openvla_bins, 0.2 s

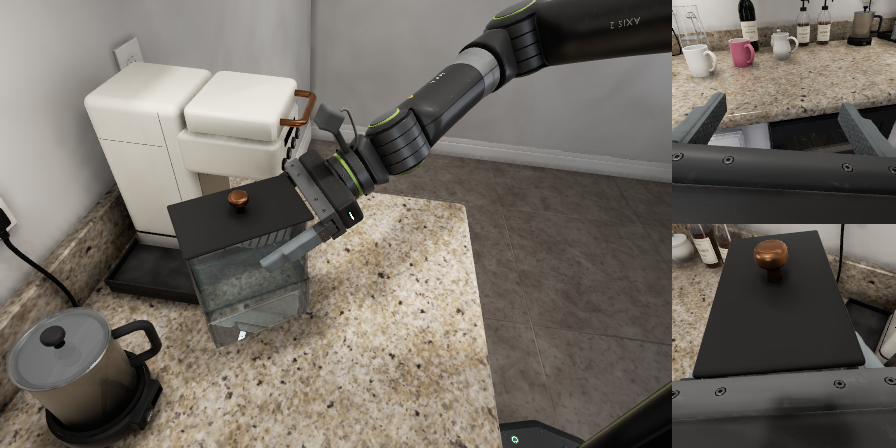R -96 13 489, -83 56 -3, -46 -65 61, 86. L 352 598 0, -95 -20 24, 31 -54 79, 110. Camera 1460, 5 -73 -69

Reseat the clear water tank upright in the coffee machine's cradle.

107 121 129 128 147 148 176 128 128 128 128 128 128 255
